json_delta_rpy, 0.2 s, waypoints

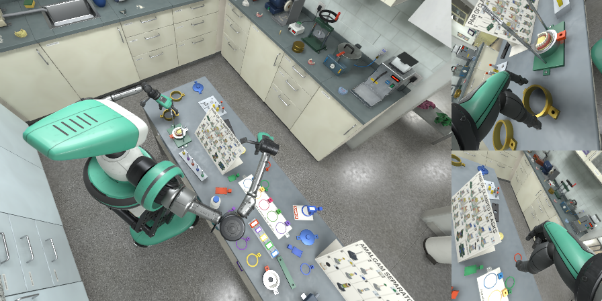R 467 -403 323, 0 1 -100, 92 39 0, 36, tips 15 12 125, 15 81 126, 6 44 74, -10 40 66, -21 39 59. L 480 247 51, 14 4 -99, -27 96 0, 96, tips 15 10 124, 23 -99 126, 6 -104 125, -10 -40 66, -21 -39 59. Base. Camera -76 -483 1214, 42 19 -88, 58 -81 10

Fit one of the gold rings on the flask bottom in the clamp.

{"right": {"position": {"x": 0.0, "y": 0.2, "z": -0.2}, "thumb": {"thumb_x": 0.0, "thumb_y": 0.2, "thumb_z": 0.0}, "index": {"index_x": 0.0, "index_y": -0.1, "index_z": 0.0}, "middle": {"middle_x": 0.0, "middle_y": -0.3, "middle_z": 0.5}, "ring": {"ring_x": -0.1, "ring_y": -0.7, "ring_z": -0.6}, "little": {"little_x": 0.3, "little_y": -0.1, "little_z": -0.1}}, "left": {"position": {"x": 0.6, "y": -0.8, "z": -17.4}, "rotation": {"roll": 0.0, "pitch": 0.0, "yaw": -0.5}, "index": {"index_x": 0.3, "index_y": -4.3, "index_z": -1.6}, "middle": {"middle_x": 0.0, "middle_y": 0.2, "middle_z": 0.0}, "ring": {"ring_x": -0.1, "ring_y": 0.1, "ring_z": -0.2}, "little": {"little_x": 0.4, "little_y": -0.1, "little_z": 0.0}}, "base": {"forward": 0.0, "left": -0.1, "turn_left": 0.0}}
